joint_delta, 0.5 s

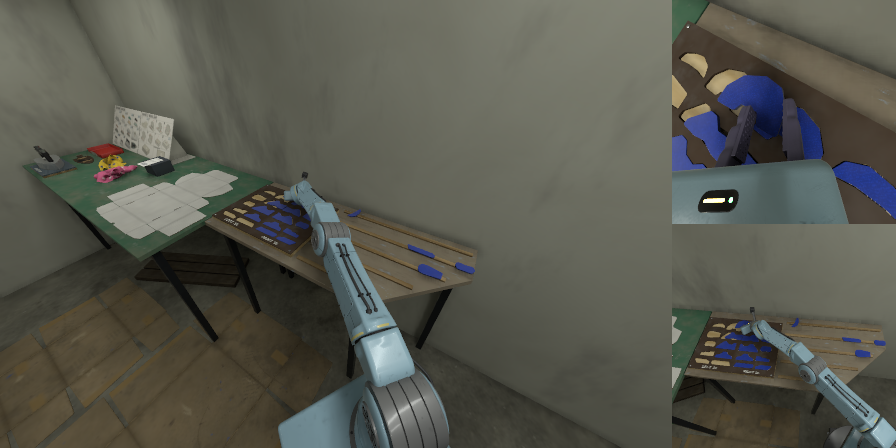R joints 9 77 16 24 -44 30 -159, 940 -116 53, 80 -19 -56, -27 -96 -7, 33. Torso joints 419. Head -26 38. Camera 17 147 620, 71 -35 -62, -44 -90 0

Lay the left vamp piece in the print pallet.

R500510493507499481520497
